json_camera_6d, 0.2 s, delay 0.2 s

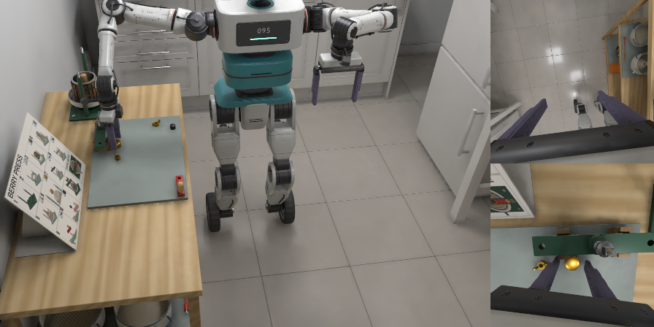R -506 -88 2089, -1 75 66, 3 -66 75, 61. L 301 -217 1805, -1 75 66, -99 9 -13, 128. Base. Camera 1354, 1 -75 -66
{"right": {"position": [-0.506, -0.088, 2.089], "rotation": [-1.000, -0.029, 0.012, 0.028, -0.662, 0.749], "gripper": 0.061}, "left": {"position": [0.301, -0.217, 1.805], "rotation": [0.160, 0.650, -0.742, -0.987, 0.094, -0.130], "gripper": 0.128}, "base": [0.000, 0.000, 0.000]}

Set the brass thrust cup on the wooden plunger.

{"right": {"position": [-0.506, -0.081, 2.095], "rotation": [-0.999, -0.030, 0.010, 0.028, -0.660, 0.751], "gripper": 0.022}, "left": {"position": [0.301, -0.218, 1.805], "rotation": [0.160, 0.651, -0.742, -0.987, 0.095, -0.130], "gripper": 0.128}, "base": [0.000, 0.000, 0.000]}
